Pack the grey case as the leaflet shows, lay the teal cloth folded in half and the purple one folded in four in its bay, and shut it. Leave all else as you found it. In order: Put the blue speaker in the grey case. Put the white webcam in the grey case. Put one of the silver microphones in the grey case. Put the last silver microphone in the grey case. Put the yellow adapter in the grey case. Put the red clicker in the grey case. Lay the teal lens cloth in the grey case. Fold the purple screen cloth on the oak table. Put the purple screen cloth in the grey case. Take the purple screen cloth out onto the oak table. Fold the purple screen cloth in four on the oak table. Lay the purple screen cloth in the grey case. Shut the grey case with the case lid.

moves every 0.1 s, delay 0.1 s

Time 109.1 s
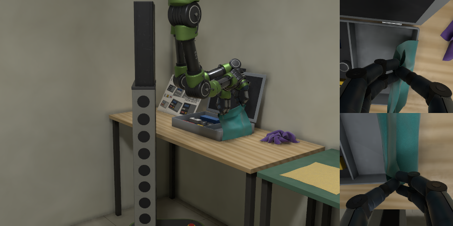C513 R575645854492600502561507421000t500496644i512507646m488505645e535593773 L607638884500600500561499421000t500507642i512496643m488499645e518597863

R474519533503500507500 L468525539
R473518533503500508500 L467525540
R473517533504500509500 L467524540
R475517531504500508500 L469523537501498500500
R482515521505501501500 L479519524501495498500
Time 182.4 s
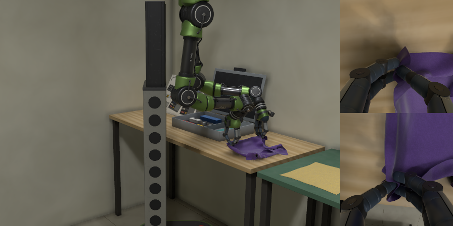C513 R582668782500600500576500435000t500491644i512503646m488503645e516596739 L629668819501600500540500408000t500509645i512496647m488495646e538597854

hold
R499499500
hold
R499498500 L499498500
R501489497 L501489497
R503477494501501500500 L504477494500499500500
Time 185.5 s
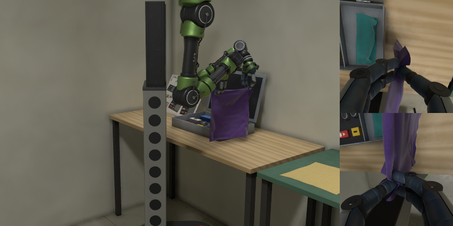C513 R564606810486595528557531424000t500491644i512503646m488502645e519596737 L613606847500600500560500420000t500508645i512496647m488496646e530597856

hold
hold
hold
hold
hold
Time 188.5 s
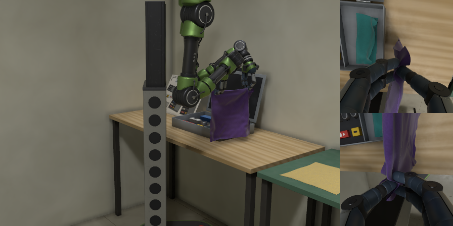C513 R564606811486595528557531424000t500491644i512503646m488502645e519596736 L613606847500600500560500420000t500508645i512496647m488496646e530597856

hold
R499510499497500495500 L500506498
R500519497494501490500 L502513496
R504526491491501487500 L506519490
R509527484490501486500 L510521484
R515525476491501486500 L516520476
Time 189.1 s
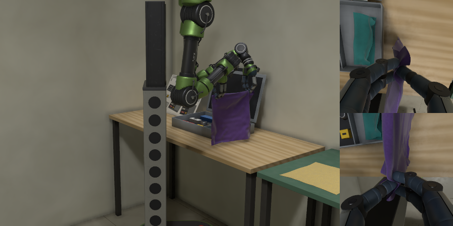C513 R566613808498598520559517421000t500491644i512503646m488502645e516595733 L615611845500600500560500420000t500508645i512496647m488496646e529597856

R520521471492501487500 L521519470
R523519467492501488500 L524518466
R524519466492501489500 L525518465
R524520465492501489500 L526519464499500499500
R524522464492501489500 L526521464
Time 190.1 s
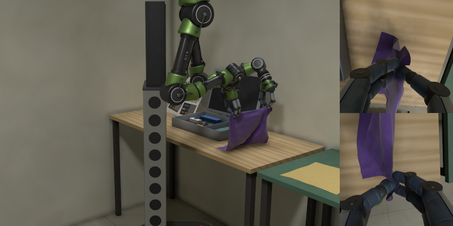C513 R587632780529596498556481420000t500491644i512503646m488502645e502592733 L636629816500600500560500420000t500508645i512496647m488496646e545596852

R525527464492501489500 L526526463
R525527464492501488500 L526525463
R524527464492501489500 L525525464
R523526465493501489500 L524525466
R520525470493501491500 L521524470
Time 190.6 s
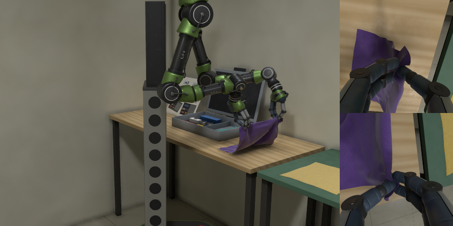C513 R598643764543590489552465422000t500491644i512502646m488502645e499591738 L647640801500600500560500420000t500508645i512496647m488496646e556593846

R511521483496501497500i500480489 L512521483
R501517499499501503500 L500517499
R490512515502500510500 L488512515
R481509527504500515500 L479510527
R476506533506500517500 L475508533
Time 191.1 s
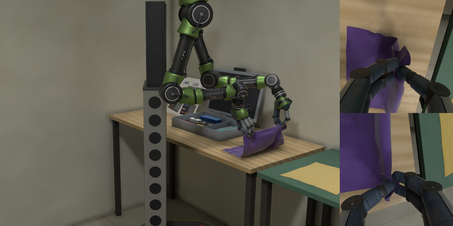C513 R598651764538592487553467422000t500491644i512502646m488502645e501592739 L647648800500600500559500420000t500508645i512496647m488496646e556593846

R475506534506500518500 L474507535
R478506531506500517500 L476506532
R481505526505500515500 L480505526
R488503517 L487504517
R493501509502500505500 L493502509
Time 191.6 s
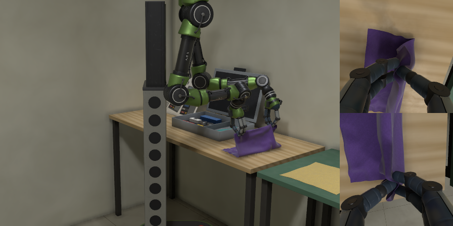C513 R589653776517598494558485420000t500491644i512502646m488502645e508594737 L639650812501600500560499420000t500508645i512496647m488496646e545596851

hold
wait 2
L499499500
R498502501500500501500 L499502501
R496508506501502503500 L498510502500502500500
R493515511502504505500 L497519504500504500500
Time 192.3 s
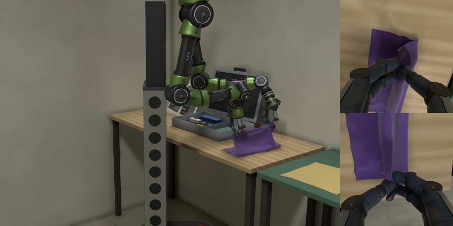C513 R588654777515599495558487420000t500491644i512502646m488502645e509594738 L638651813501600500559499420000t500508645i512496647m488496646e544596852

R491523516503505507500 L496528507500505500500
R489527518504506508500 L496532509500506500500
R489527518503505507500 L495532509500505500500
R490525516503504506500 L495529509500504500500
R491523514502503504500 L494525510500503500500
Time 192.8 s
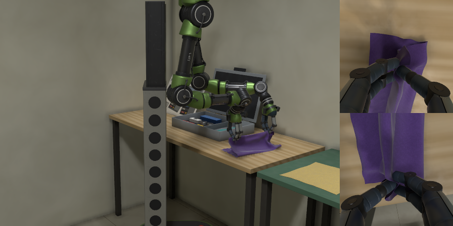C513 R585663783505600498553495415000t500491644i512503646m488502645e512595738 L637663816500600500553500416000t500508645i512496647m488496646e544596852

R492522513502503503500 L493523511
R492521512501502502500 L492522512500502499500
R492521512501502502500 L493522512500502499500
R493520511 L493521511
R494517510501501502500 L494517510
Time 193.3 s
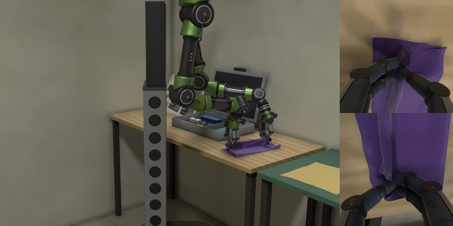C513 R582673789501600499550499414000t500491644i512503646m488502645e515596737 L634673821501600500551499414000t500508645i512496647m488496646e543596853

R496511506 L495511506500501500500
R497505503
hold
hold
hold
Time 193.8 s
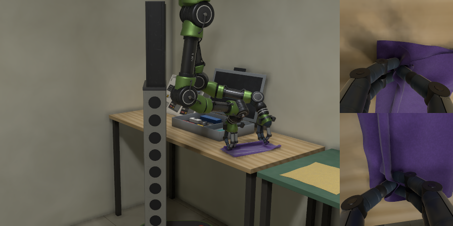C513 R581676791499600500550500413000t500491644i512503646m488502645e516596738 L633676823500600500550499413000t500508645i512496647m488496646e542596853

hold
R499503500t500520488i500483490m500486492 L500502500t500478487i500519490m500517491
R499505500t500506496i500499497m500501498 L500505500t500493495i500503496m500502496
R499505501t500488501i500517500m500515501 L499505501t500512500i500484500m500485500
Rt500482502i500521501m500522502 Lt500518501i500480500m500479501
R498502502t500479503i500524501m500523502 L498500502t500521502i500477501m500478501
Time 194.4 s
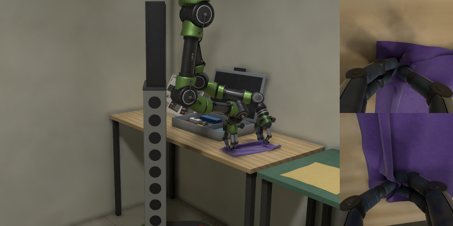C513 R580678791499600500550500413013t500483644i512514646m488513646e517596738 L633678823500600500550500413014t500517644i512486646m488485646e543596853

R497500503t500489502i500513501m500514501 L498499503t500512501i500487500m500488500
R497500504t500494500i500508500 L497499503t500504500i500495500m500494500
R497500504t500497500i500504500m500504500 L497500503m500499500
R497500504t500498500 L497500503
R497500504m500501500 L497500503t500496500i500503500m500503500
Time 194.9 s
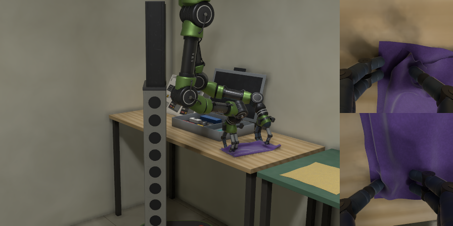C513 R580678792500600500550500413039t500472645i512528646m488528646e517596737 L632678824500600500550499413037t500528645i512474646m488473646e542596854

R497500504t500506499i500495499m500495499 L497499503t500493498i500505499m500506499
R497500504t500513497i500490498m500490498 L497499503t500491498i500506499m500507499
R497500504t500518494i500485496m500485496 L498499504t500495499m500504499
R497500504t500513496i500489498m500489498 L498499504i500502500m500502500
R497500503t500505500i500495500m500494500 Lt500501501
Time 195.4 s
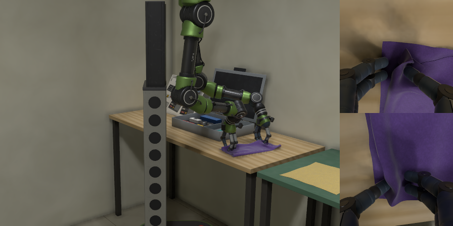C513 R579678794500600500550500413011t500488641i512516643m488515643e517596737 L632678825500600500550499413023t500520644i512480645m488480645e541597854

R497500503t500498502m500499501 L498500502m500500501
Rt500496503i500501502m500501502
Lt500501501
R499499500t500497502i500501501m500502501 Li500499501
Rm500501501
Ri500501501
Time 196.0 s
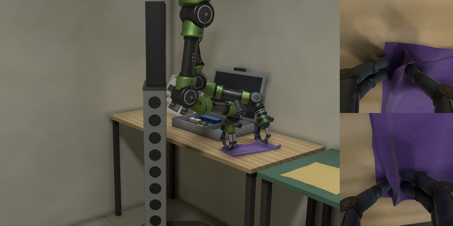C513 R578678795500600500550500413015t500484644i512517646m488516646e517596737 L631678826500600500550499413024t500521645i512479646m488480646e541597854

Rt500499501 Li500501500
R499499500t500499501 L499498500
R499498500 L499496501
R498497502 L499496504
R497497504 L498496508
R496498506 L498497512
R495498508t500496500i500503500m500504500 L498498516t500506500i500494500m500494500
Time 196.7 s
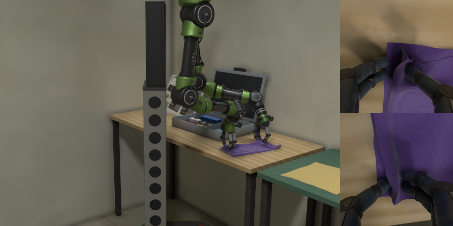C513 R578677795499600500550500413016t500483645i512517646m488516646e517596736 L631677827500600500550499413024t500521645i512480646m488480646e540597854

R494498509t500490500i500509500m500510500 L498499518
R494498509 L497500518
R494499508 L497500516m500498500
R495499507 L498499515
R495496506 L498496512
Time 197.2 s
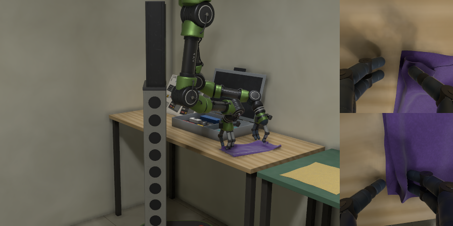C513 R576677799500600500550500413035t500473645i512525646m488525646e518596736 L630677834500600499550499413036t500527645i512474646m488474646e538597855

R496491505 L498491509
R497484504 L497484506
R498476503 L498475503
R498470501 L498469501
R499467500 L499467500
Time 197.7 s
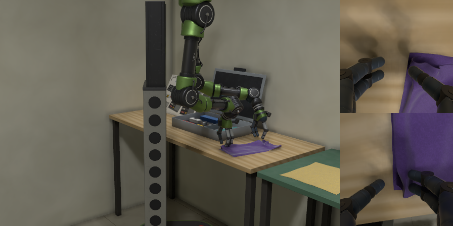C513 R575671801500600500550500413036t500473645i512526646m488526646e517595734 L630671837501600499550499413036t500527645i512474646m488474646e536597856

R499473500 L499473500
R499483500 L499483500
L499492500
hold
hold
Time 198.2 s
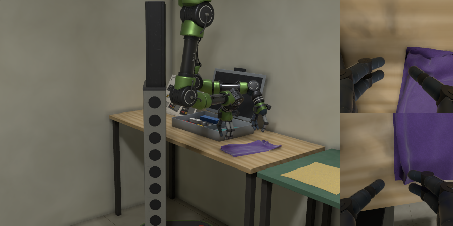C513 R575663801500600500550500413036t500473645i512526646m488526646e516595734 L630663838500600500550499413036t500527645i512474646m488474646e535597856

hold
R500489498500499500500t500497500i500503500m500503500 L499488499500501500500t500503500i500497500m500497500
R502479495500497500500 L499478498500504500500
R508473483500490499500 L500473493500514500500
R514474468500483499500 L499474486501527500500
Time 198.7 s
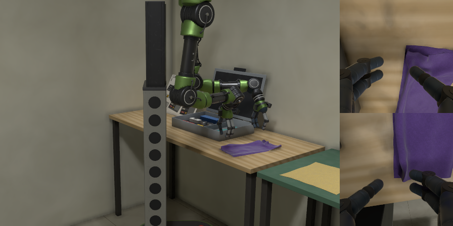C513 R576658799500600500553500415041t500470645i512528646m488528646e515595734 L630657837500600500545500411041t500530645i512471646m488471646e535597856

R521481451501476496500 L499482478501541500500
R527489439501471492500 L499489473500552500500
R529494431500471484500 L499495470500559500500
R529497428499472476500 L499496468500562500500
R528497427494468471500 L498496467500561498500
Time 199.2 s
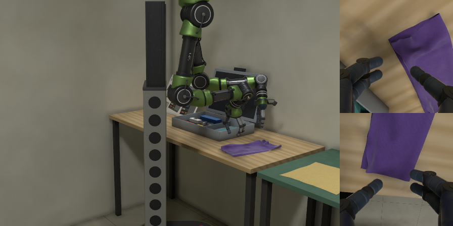C513 R587653775515599504579491440042t500470645i512529646m488529646e509595739 L630653827501600501476501403042t500530645i512471646m488471646e547596854

R528497427488463471500 L497496467500559495500
R528497428480455476500 L496497468500555488500
R529497428474449483500 L496498468500552481500
R531497428471445493500 L497498469501552476500
R531497430470446502500 L497498470503554474500
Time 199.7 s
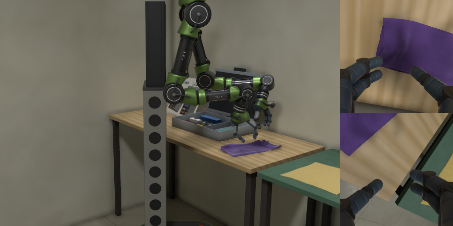C513 R600651746543590502590457503042t500470645i512529646m488529646e506594745 L629652813520598495415514449042t500530645i512471646m488471646e551595850

R527497439475456508500 L497498474505550478500
R522497449482467511500 L497498478506544482500
R519497458486475512500 L498498482507538486500
R518497462489478513500 L498498484507536488500
R517497464492481513500 L498498485508536490500
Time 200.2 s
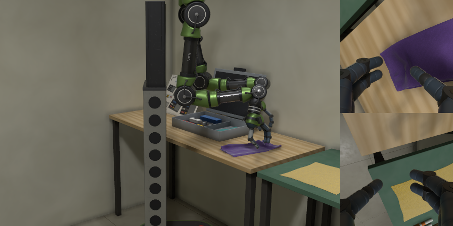C513 R610651724530596498580477556042t500470645i512529646m488529646e521597747 L629651803538591484409540510042t500530645i512471646m488471646e546596848

R517498464495484514500 L498498485509537492500
R517498464497486515500 L499498485511537493500
R518498464498487515500 L499498484511537494500
R517497464499487513500 L499498484512537495500
R516497465500487510500 L499498484512536497500
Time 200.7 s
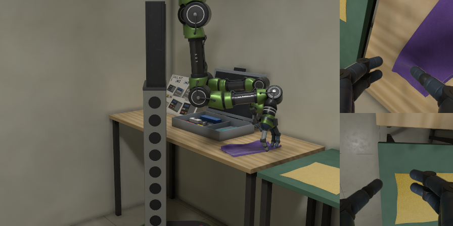C513 R617650709510599498569494572042t500470645i512529646m488529646e539597743 L629651797537590476432543559042t500530645i512471646m488471646e547595845

R515497465500487509500 L499498484513536499500
R515497466501487507500 L499498484515536500500
R515498468500486505500 L500497479519543504500
R513498471500486503500 L500497475522546507500
R508498480499489501500 L500497480518536507500
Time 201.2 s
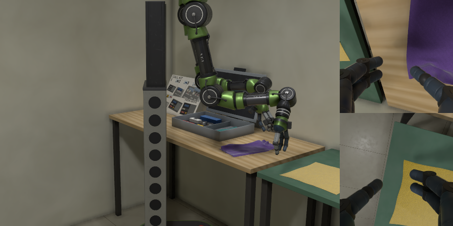C513 R623649695500600500554500584042t500470645i512529646m488529646e551595739 L629650789521596481477524594042t500530645i512471646m488471646e554592837

R504498489 L499498489
L498498497504508502500
hold
hold
hold
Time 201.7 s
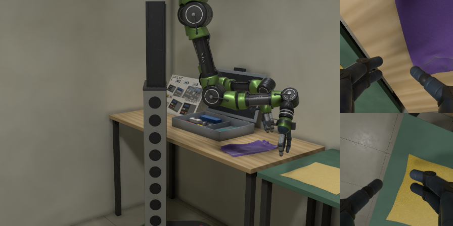C513 R624649693500600500549500587042t500470645i512529646m488529646e552595738 L629650786514598487493514599042t500530645i512471646m488471646e556590833

L500500501
hold
R500500501 L501501501
hold
hold
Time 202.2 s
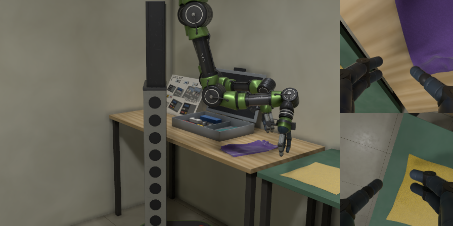C513 R624649693500600500549500587042t500470645i512529646m488529646e552595738 L629650786514598487493514599042t500530645i512471646m488471646e557590832

hold
L500499490508514507500
L500498479515529512500
R499499501 L501496470516545511500
L499496468511555505500
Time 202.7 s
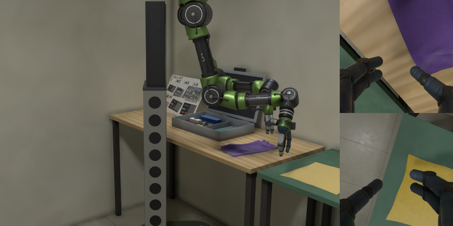C513 R624649693500600500549500587042t500470645i512529646m488529646e552595738 L630650781503600496518503598042t500530645i512471646m488471646e562586825

L498496469505560501500
L497496470502562500500
L497496471500563499500
L498497470500563499500
L499497469499563499500
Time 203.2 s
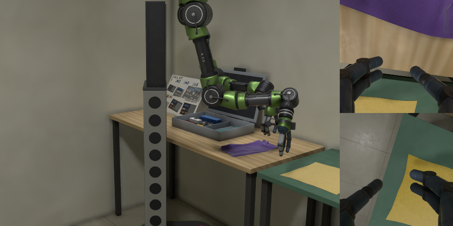C513 R624649693500600500549500587042t500470645i512529646m488529646e552595738 L629649768499600501587500549042t500530645i512471646m488471646e557588824

L499497468499562499500
L499497469499561499500
L499497472499557499500
L499496477499546499500
L499497484498534499500
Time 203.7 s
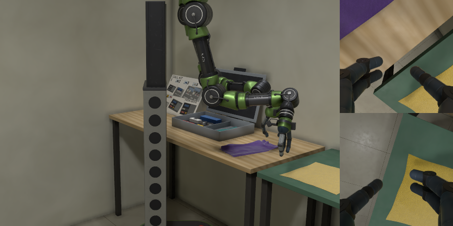C513 R624649693500600500549500587042t500470645i512529646m488529646e552595738 L629648755500600502595501468042t500530645i512471646m488471646e555589826

L500498490498520499500
hold
L499499499
hold
hold
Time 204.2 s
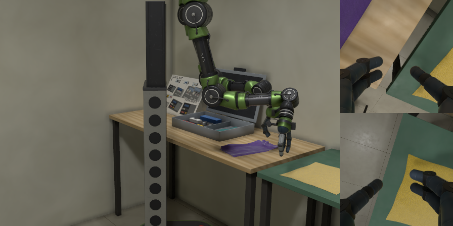C513 R624649693500600500549500587042t500470645i512529646m488529646e552595738 L629648753501600500588499452042t500530645i512471646m488471646e556589826

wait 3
R499498501 L498499502
hold
hold
L498499501
hold
hold
B499500503
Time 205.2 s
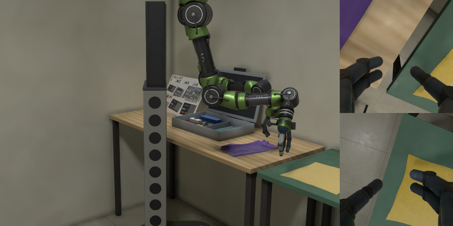C513 R624649693500600500549500587042t500470645i512529646m488529646e552595738 L629648753501600500588499452042t500530645i512471646m488471646e555589827

B495499512
B490497525
L498498501500501500500 B486495538
L497498501 B482493549
B478492558
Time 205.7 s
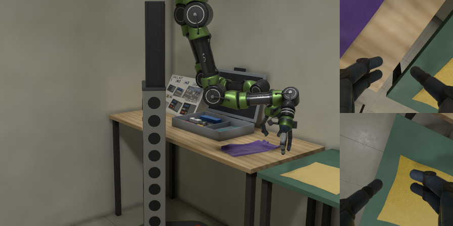C513 R629649702500600500541500591042t500470645i512529646m488529646e552595741 L628648762501600500592499460042t500530645i512471646m488471646e546589829

L499499501500500500500 B475491566
B473490572
R499499501 B472489575
B472489575
B473490573
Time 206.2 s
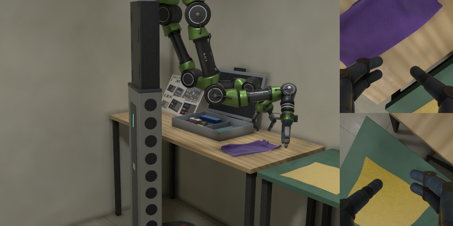C513 R637649729500600500516500599042t500470645i512529646m488529646e553595747 L620648787500600500599500485042t500530645i512471646m488471646e524589831

B474490569
B477491563
B480493554
B484495543
B488496531
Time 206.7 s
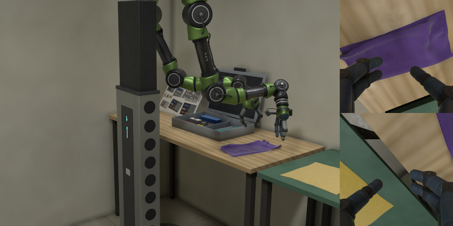C513 R637649755500600500493500600042t500470645i512529646m488529646e552595753 L608648808501600500600499508042t500530645i512471646m488471646e505589828

B494497518
hold
hold
hold
hold
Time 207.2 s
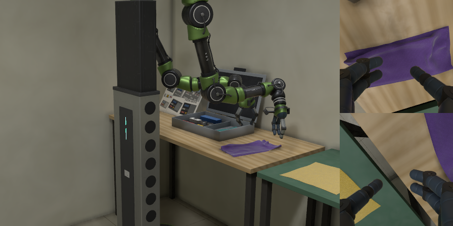C513 R637649760500600500488500599042t500470645i512529646m488529646e552595754 L605648811500600500599500513042t500530645i512471646m488471646e503589827

hold
hold
hold
hold
hold
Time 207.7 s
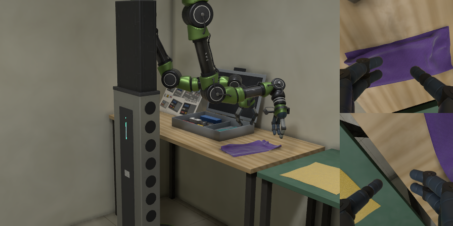C513 R637649760500600500488500599042t500470645i512529646m488529646e552595754 L605648811500600500599499513042t500530645i512471646m488471646e503589827

hold
hold
hold
R495499504500492500500 L499499495496501499500
R491498510501483499500 L500499492492501498500
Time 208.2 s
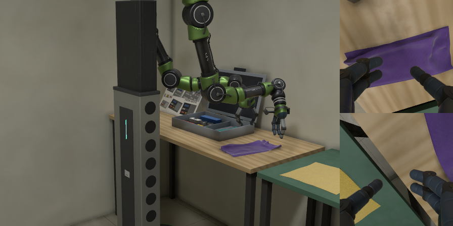C513 R637649760500600500487500599042t500470645i512529646m488529646e551595753 L605648811501600499599499513042t500530645i512471646m488471646e503589827

R484498518501469499500 L500499492
R479498525502458498500 L500499496495500499500
R474498530502449498500
R472497532503443497500
R472497533503441497500
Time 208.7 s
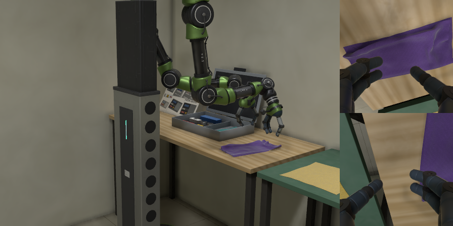C513 R629649770500600502434498575042t500470645i512529646m488529646e537597750 L606648809502600493599499512042t500530645i512471646m488471646e502589828

R472497533503441497500
R473497532503443497500
R475497530503447497500
R480497525503457497500
R485498518503468498500
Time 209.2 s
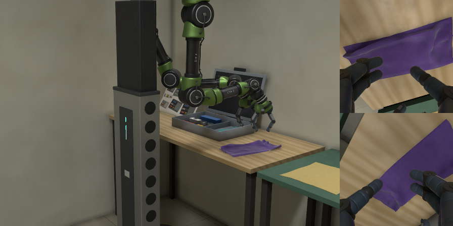C513 R619648783500600506400499506042t500470645i512529646m488529646e523597744 L606648809502600493599499512042t500530645i512471646m488471646e502589828

R491498511502481499500
hold
R498499502
hold
hold
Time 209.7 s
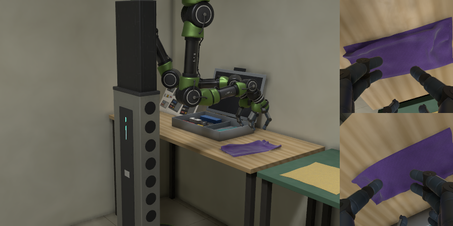C513 R617648786499600507401500489042t500470645i512529646m488529646e522597743 L606648809502600493599499512042t500530645i512471646m488471646e502589828

L498509501
R498499500 L497520502500499500500
L497536504500497500500
R499501500 L497546505500496500500
R499509501500499500500 L497548504500496500500
R499520503500498500500 L497544503
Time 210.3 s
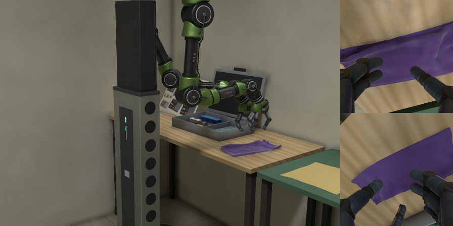C513 R617648786499600507401500489042t500470645i512529646m488529646e522597743 L605660810501600493599500515042t500530645i512471646m488471646e504588828

R499535505500497500500 L497538502500498499500
R500546506500496500500 L497535502
R500548505500496500500 L498530501
R499544504 L499525501
R499538502500498499500 L499516500
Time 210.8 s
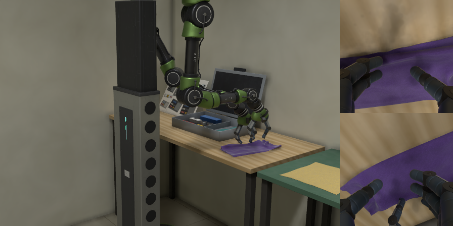C513 R617664788498600507401499485042t500470645i512529646m488529646e524597744 L605675811502600493598499517042t500530645i512471646m488471646e508586827

R498534501
R499530501 L498502500
R499525501
R499516501
R499508500 Li500500501
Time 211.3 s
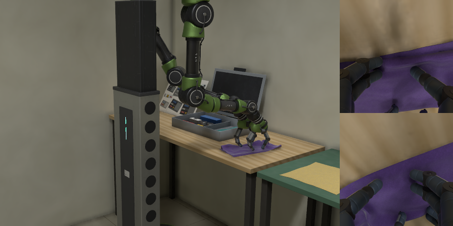C513 R617677788499600507401500483042t500470645i512529646m488529646e526597745 L605678811502600493598499517042t500530645i512471646m488471646e510585827

hold
hold
hold
Rt500505500i500496500m500496500 Lt500495500i500504500m500504500
hold
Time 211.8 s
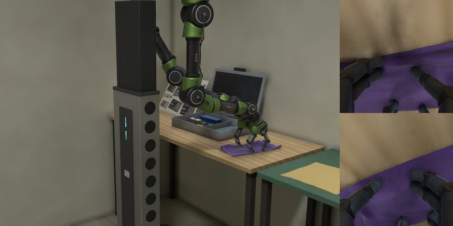C513 R617678788499600507401500483041t500471645i512529646m488528646e526597745 L605678811502600493598499517041t500529645i512471646m488472646e510585827

Rt500505500m500496500 Lm500504500
Rt500505500i500496501m500496500 Lt500495500i500504500m500504500
Rt500505500m500496500 Lt500495500i500503501m500504500
Rt500505500i500496501m500496500 Li500503501m500504500
Rt500505500i500496500m500496500 Lt500495500i500503501m500504500
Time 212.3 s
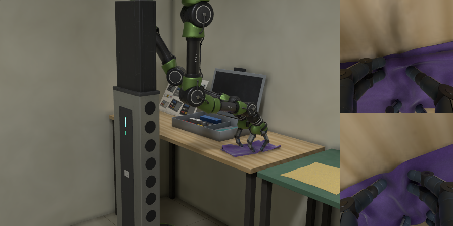C513 R617678788499600507401500483028t500478645i512525646m488522646e526597745 L605678811502600493598499517029t500522645i512476646m488477646e510585827

Rt500505500i500496500m500496500 Lt500495500i500504500m500504500
Rt500505500i500496500m500496500 Lt500495500m500504500
Rt500505500i500496500m500496500 Lt500495500i500504500m500504500
Rt500505500m500496500 Lt500495500m500504500
Rt500505500i500496500m500496500 Lt500495500i500504501m500505500
